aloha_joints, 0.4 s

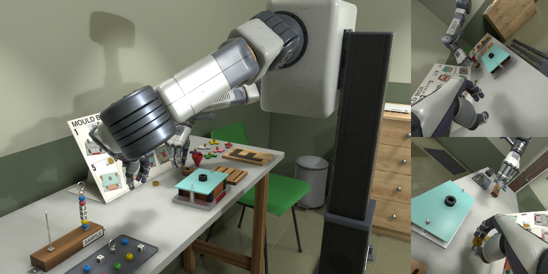R joints 44 34 -67 84 84 -58 -58, 493 -83 79, 1 0 -100, -4 100 0, 17, tips 15 32 125, 24 64 126, 6 64 125, -10 40 60, -21 40 54. L joints 38 66 -65 106 102 -40 -70, 445 224 137, 17 -10 -98, -9 99 -12, 31, tips 15 -24 124, 24 -70 126, 6 -70 125, -10 -41 66, -22 -39 59. Torso joints 859. Base. Camera -198 970 574, 46 -83 -30, -87 -49 1
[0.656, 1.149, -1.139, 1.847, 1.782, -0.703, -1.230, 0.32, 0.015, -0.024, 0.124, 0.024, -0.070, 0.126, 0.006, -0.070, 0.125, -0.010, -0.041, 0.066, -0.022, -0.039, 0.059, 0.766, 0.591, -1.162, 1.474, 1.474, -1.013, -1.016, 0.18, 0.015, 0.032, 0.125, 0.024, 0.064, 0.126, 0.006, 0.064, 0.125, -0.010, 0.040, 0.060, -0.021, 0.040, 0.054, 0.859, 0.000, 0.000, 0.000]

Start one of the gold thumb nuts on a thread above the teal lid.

[0.657, 1.150, -1.139, 1.850, 1.781, -0.704, -1.228, 0.33, 0.015, -0.024, 0.125, 0.024, -0.070, 0.126, 0.006, -0.070, 0.126, -0.010, -0.041, 0.065, -0.021, -0.039, 0.059, 0.825, 0.617, -1.215, 1.557, 1.621, -1.288, -1.390, 0.02, 0.015, 0.045, 0.121, 0.023, 0.058, 0.124, 0.006, 0.058, 0.123, -0.010, 0.042, 0.056, -0.021, 0.041, 0.051, 0.859, 0.000, 0.000, 0.000]
